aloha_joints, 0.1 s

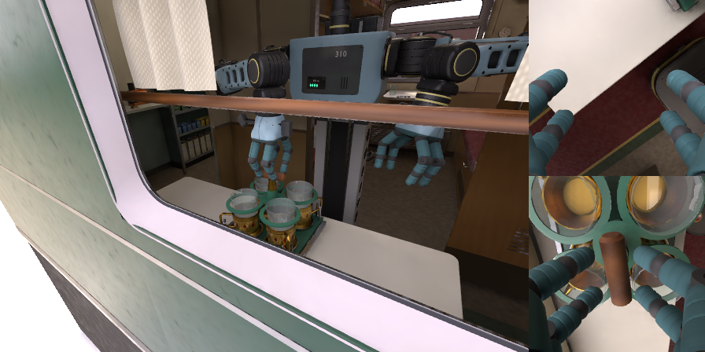R joints 82 8 -79 72 -101 97 66, 510 11 909, 0 0 -100, -100 6 0, 28, tips 18 -24 131, 19 20 131, -19 23 131, -19 -20 130. L joints 93 86 -94 132 -92 74 -83, 399 272 915, 21 -17 -96, -63 -78 0, 74, tips 19 45 131, 19 -45 131, -19 -45 131, -19 45 131. Torso joints 644. Base. Camera 961 294 1154, -74 -50 -44, -54 84 -5
[1.632, 1.497, -1.647, 2.298, -1.610, 1.285, -1.446, 0.66, 0.019, 0.045, 0.131, 0.019, -0.045, 0.131, -0.019, -0.045, 0.131, -0.019, 0.045, 0.131, 1.426, 0.135, -1.371, 1.254, -1.771, 1.694, 1.146, 0.25, 0.018, -0.024, 0.131, 0.019, 0.020, 0.131, -0.019, 0.023, 0.131, -0.019, -0.020, 0.130, 0.644, 0.000, 0.000, 0.000]

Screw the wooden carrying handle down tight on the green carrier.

[1.632, 1.496, -1.646, 2.297, -1.610, 1.286, -1.446, 0.66, 0.019, 0.045, 0.131, 0.019, -0.045, 0.131, -0.019, -0.045, 0.131, -0.019, 0.045, 0.131, 1.453, 0.180, -1.343, 1.338, -1.739, 1.743, 1.188, 0.55, 0.019, -0.039, 0.131, 0.019, 0.038, 0.131, -0.019, 0.039, 0.131, -0.019, -0.038, 0.131, 0.644, 0.000, 0.000, 0.000]
